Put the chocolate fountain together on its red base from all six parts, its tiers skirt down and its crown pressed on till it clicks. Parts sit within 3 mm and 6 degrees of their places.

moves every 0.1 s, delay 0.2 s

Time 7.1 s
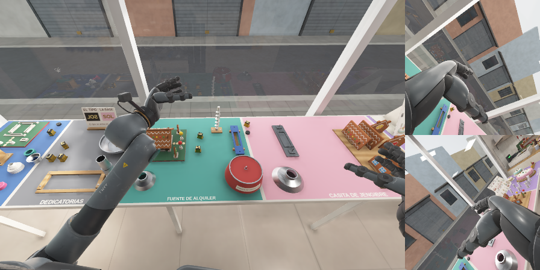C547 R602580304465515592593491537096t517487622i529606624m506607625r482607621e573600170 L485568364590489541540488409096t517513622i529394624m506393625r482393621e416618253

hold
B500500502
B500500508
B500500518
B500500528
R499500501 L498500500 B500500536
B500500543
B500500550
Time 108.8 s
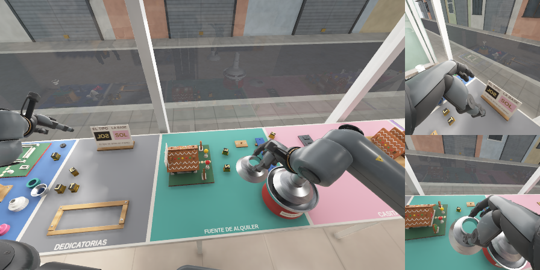C547 R549611325457589512540507591026t516516623i526571625m506545564r486542557e624585238 L370601355521581555593500464080t517502624i528405625m506405624r487460567e383521240

R544478489500511500500e505482464
R545482488500511499500t505521496r500501499e500491464
R545487486499511499500
R546492485499511500500
R547497484500511500500
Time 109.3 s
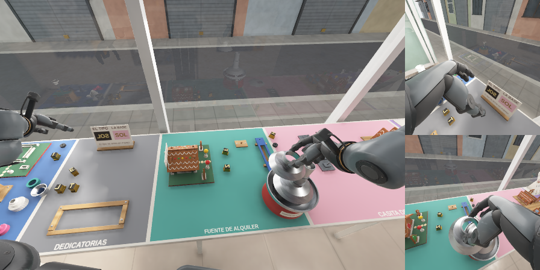C547 R573598320461590520557507582026t516516623i526571625m506545564r486543556e628575220 L370601355521581555593500464080t517502624i528405625m506405624r487460567e383521240

R548502482500511500500
R547507481500511500500
R545510481500511500500
R537510484500509500500
R526507489500506500500
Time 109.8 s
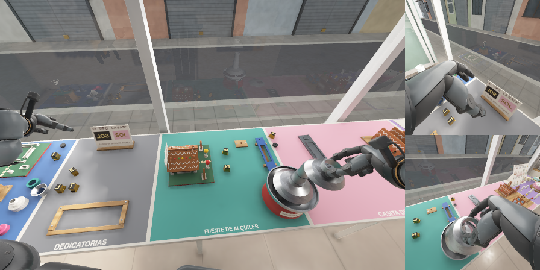C547 R598599311465589528572507569026t517516623i526571625m506545564r486543556e622579199 L370601355521581555593500464080t517502624i528405625m506405624r487460567e383521240

R515504494
R506502497499502499500
hold
hold
hold
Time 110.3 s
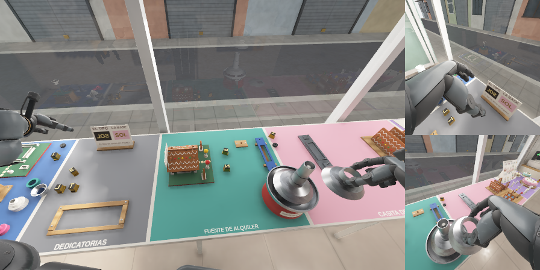C547 R608601306468590530578507563026t517516623i526571625m506545564r486543556e617581191 L370601355521581555593500464080t517502624i528405625m506405624r487460567e383521240

hold
R497500504e502503505
R493500510
R487500518
R482500525500500499500
R479501528
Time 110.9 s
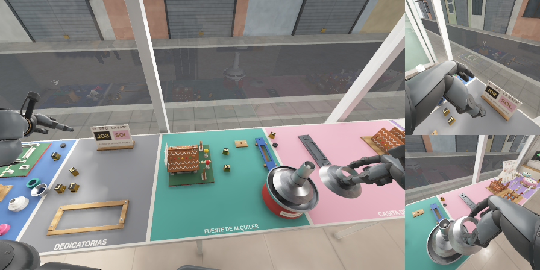C547 R606601308468590530578507563026t517516623i526571625m506545564r486543556e618582194 L370601355521581555593500464080t517502624i528405625m506405624r487460567e383521240

R479502528500500499500
R483506523500500499500
R488510516
R493515508
R498518502
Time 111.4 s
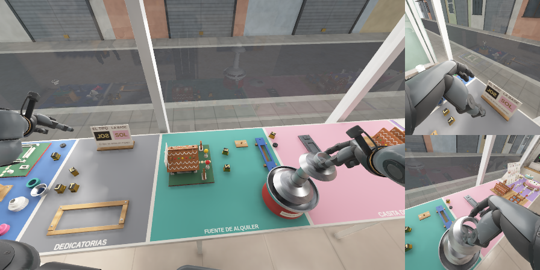C547 R596603322469590529578506563026t517516624i526571625m506545564r486543556e626577211 L370601355521581555593500464080t517502624i528405625m506405624r487460567e383521240

R500515499500500500500e497507497
R500509499
R500504500
hold
hold
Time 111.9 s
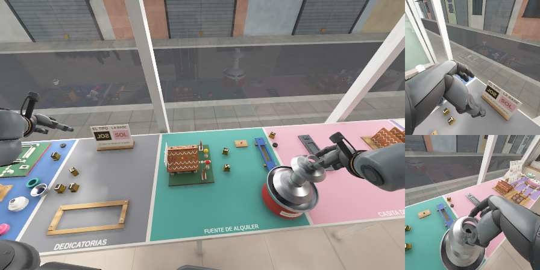C547 R594610324469590529578506563026t517516624i526571625m506545564r486543556e626578213 L370601355521581555593500464080t517502624i528405625m506405624r487460567e383521240

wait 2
R499500500
R499501500
R499502500
R499504500
R499506500
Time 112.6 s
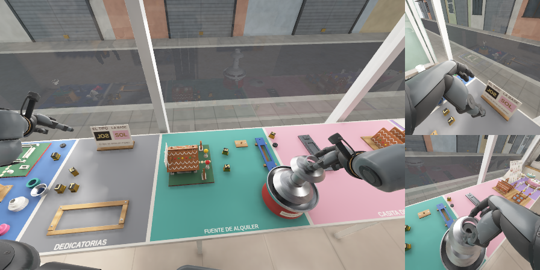C547 R594611324469591530578506563026t517516624i526571625m506545564r486543556e626579213 L370601355521581555593500464080t517502624i528405625m506405624r487460567e383521240

R500509500
R500512500
R500514500
R500516500
R500516500
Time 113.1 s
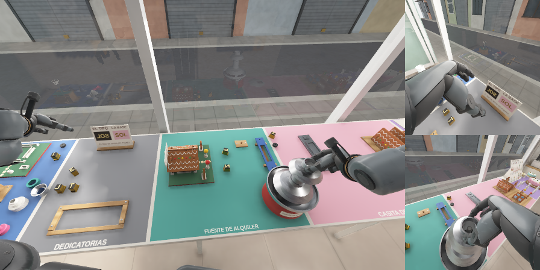C547 R594615324469591529578506563026t517516624i526571625m506545564r486543556e626580212 L370601355521581555593500464080t517502624i528405625m506405624r487460567e383521240

R500516500
R500515500
R500513500
R500508500e498505499
R500504500e498504500
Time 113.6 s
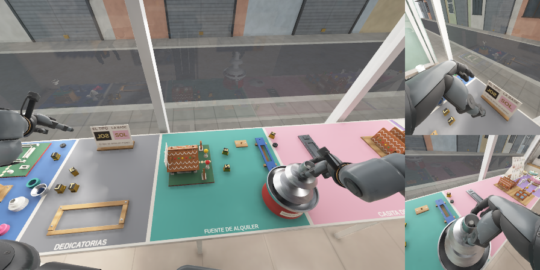C547 R594624324469591529578506563026t517516624i526571625m506545564r486543556e625582212 L370601355521581555593500464080t517502624i528405625m506405624r487460567e383521240

Re499502500
R500502500
hold
Rt502521496
Rt502516498i499485496
Rt501505499i500495499
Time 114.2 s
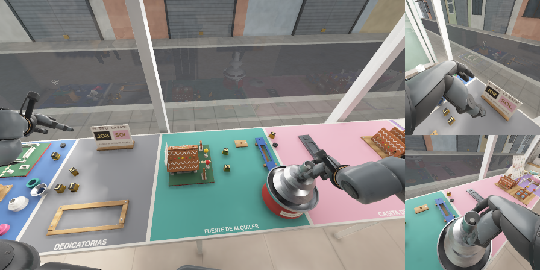C547 R594626324469590530578506563026t517516623i526571625m506545564r486543556e624583211 L370600355521581555593500464080t517502624i528405625m506405624r487460567e384521240

Rt500499500i500501500
Rt500499500i500501500
R500502500t500498500i500501500
Rt500498500i500502500
Rt501495500i501507500m500500502r500499502
Rt500491500i501512500m500499505r500498505
Rt500494500m500500506r500497506
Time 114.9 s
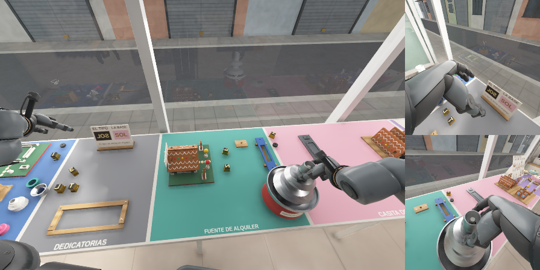C547 R594626324469591529578506563031t517512623i526574625m506545564r486543556e624583211 L370600355521581555593500464080t517502624i528405625m506405624r487460567e383521240

Rt500498500m500500506r500498507
Rt500501500m500500505r500499505
Ri500501500m500499504r500500504
R500499499
R502495497m500500502
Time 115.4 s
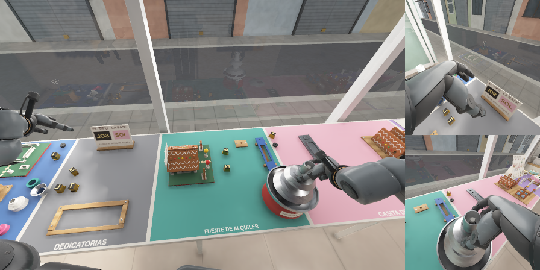C547 R594626324469591529578506563042t517506623i527585625m506544572r487540565e624583211 L370600355521581555593500464080t517502624i528405625m506405624r487460567e383521240

R505490494
R511484486
R516479479
R520478474e493487468
R520479474e489492467
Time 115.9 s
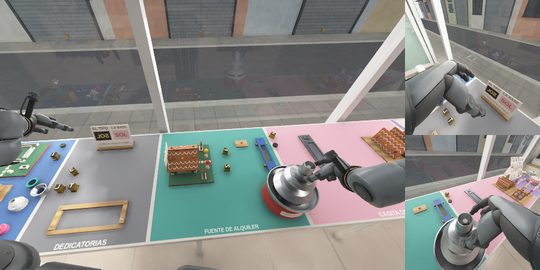C547 R598621320470591530578506563042t517507623i527586625m506544575r487540567e624580207 L370601355521581555593500464080t517502624i528405625m506405624r487460567e383521239

R516485480e490495474
R510491488e493498485
R505496495
hold
R500500500499500500500
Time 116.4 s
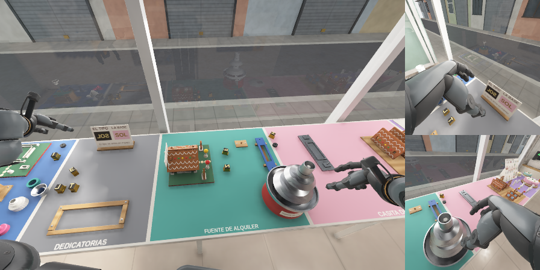C547 R606613310469590530578506563042t517507623i527586625m506544575r487540567e620576193 L370601355521581555593500464080t517502624i528405625m506405624r487460567e383521240

hold
hold
R505501498501502500500 L495505498499499500500t500498500i500503500m500503500
R511502494502504500500 L489512495498497500500t500497500i500502500m500502500
R521503489502509500500 L481523490496494500500t500485501i500507501m500507500r500500498
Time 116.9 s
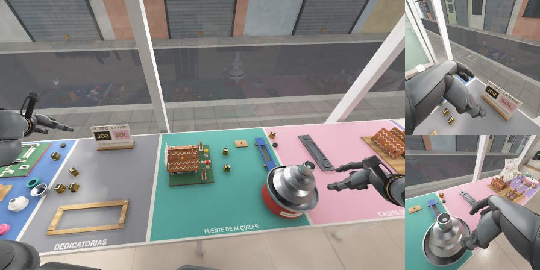C547 R607613309470591530578506562042t517507623i527586625m506544575r487540567e620576192 L369601355521581555594500465079t517501624i528406625m506406624r487460567e383521240

R530504485503513500500 L473532485495492500500t500499500i500501500m500501500r500500501
R536506482504515500500 L468538483494491501500t500489500i500507500m500507500r500500499
R539506481504516499500 L466539483493491501500t500505499i500498499m500498500r500500501
R540506481504516499500 L466541483492490501500m500498500
R540506482505517500500 L467540483493490501500
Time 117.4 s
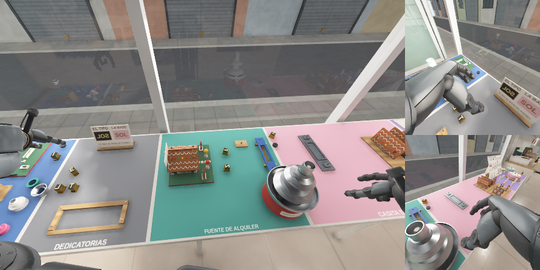C547 R621615303477589540589503545042t517507623i527586625m506544575r487540567e614578184 L356616348514586550597498476063t517491624i527412625m506412624r487460566e382525243

R540506482505517500500 L467540483493490501500i500499500
R539506481504517500500 L466540483493490501500
R539506481504517500500e487512495 L466540483493490501500
R539506482504516499500e488513497 L466540483493491501500
R538505483504515499500e491512499 L467539484493491501500
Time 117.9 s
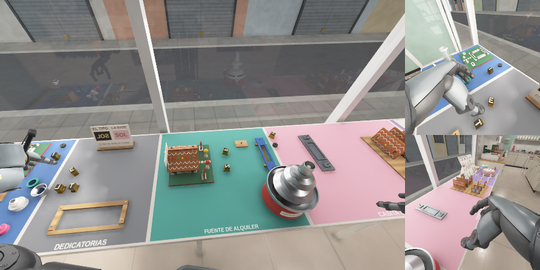C547 R643618293491585552599501516042t517507623i527586625m506544575r487540567e605582177 L338639339505592540600497495072t517498623i528409624m506409624r487460567e379535251

R534505484504514500500 L467540483493490502500
R524504489503511500500 L468538484493490502500
R515502493501507499500 L470535485494491501500e504531520
R507501497 L477527490495494501500
R502500499500501500500 L486516495497496501500
